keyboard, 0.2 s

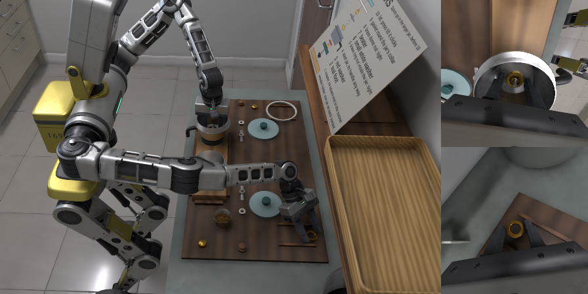R 273 1004 661, 42 76 -49, -76 0 -65, 43. L -22 939 1052, 0 100 0, -99 0 13, 42. Base. Camera 1880, 0 70 71, 100 -1 0

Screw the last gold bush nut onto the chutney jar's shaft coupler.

R> x42 L> f1 x42
